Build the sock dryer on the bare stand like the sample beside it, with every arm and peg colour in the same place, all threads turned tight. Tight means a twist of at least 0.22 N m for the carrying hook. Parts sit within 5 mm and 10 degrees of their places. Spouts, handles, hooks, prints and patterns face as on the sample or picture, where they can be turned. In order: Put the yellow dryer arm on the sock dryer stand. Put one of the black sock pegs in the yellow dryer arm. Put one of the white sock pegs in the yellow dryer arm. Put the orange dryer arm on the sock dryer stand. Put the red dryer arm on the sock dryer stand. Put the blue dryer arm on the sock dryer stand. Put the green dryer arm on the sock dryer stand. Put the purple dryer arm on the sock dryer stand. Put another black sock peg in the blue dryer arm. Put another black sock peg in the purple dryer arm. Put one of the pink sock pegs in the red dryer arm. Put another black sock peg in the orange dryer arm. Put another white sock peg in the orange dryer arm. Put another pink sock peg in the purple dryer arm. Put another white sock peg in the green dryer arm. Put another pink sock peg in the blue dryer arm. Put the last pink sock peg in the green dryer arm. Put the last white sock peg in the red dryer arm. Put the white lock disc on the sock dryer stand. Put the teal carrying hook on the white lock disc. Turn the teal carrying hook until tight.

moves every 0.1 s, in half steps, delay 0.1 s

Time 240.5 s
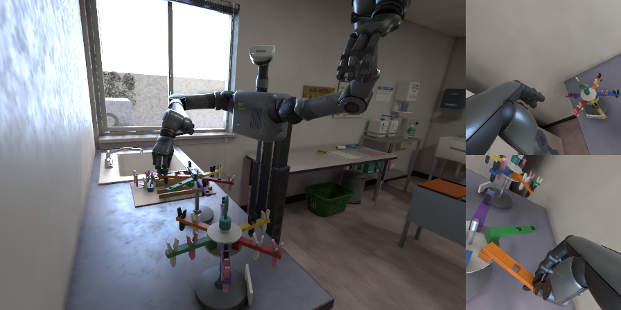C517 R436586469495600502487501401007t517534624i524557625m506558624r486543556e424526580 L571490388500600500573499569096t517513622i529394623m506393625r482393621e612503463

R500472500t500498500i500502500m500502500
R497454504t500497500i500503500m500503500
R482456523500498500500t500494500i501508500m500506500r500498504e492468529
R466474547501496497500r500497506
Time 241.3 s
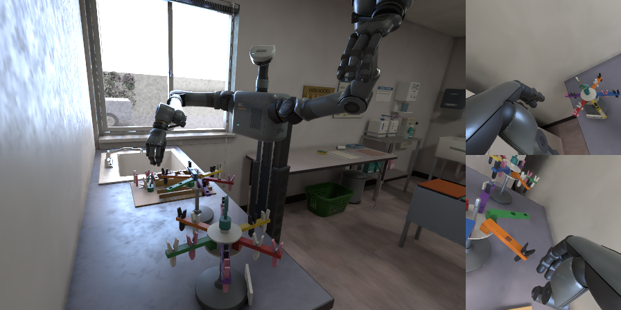C517 R424582486496600502492501400022t516528624i525567625m506566624r487540564e422521595 L571490388500600501573499569096t517513622i529394623m506393625r482393621e612503463

R431550589499494498500e503494572
R431550589501494497500r500500501e509494565
R433548588501494497500e510494555
R435546583499494498500e512496546
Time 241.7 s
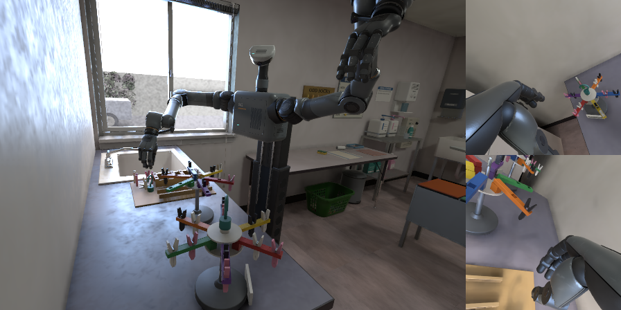C517 R408593506498600501496501400022t516528624i525567625m506566624r487540567e423520612 L571490388500600500573499569096t517513622i529394623m506393625r482393621e612503463

R445548568499494498500
R459548552502496499500
R479546529502496499500
R492540511
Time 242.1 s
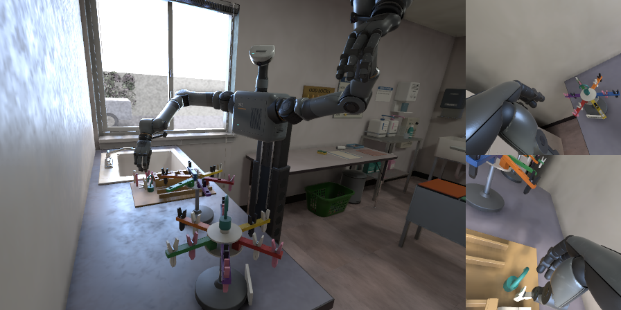C517 R398604520500600501500501400022t516528624i525567625m506566624r487540567e424521619 L571490388500600500573499569096t517513622i529394623m506393625r482393621e612503463

R498524501
hold
hold
hold
hold
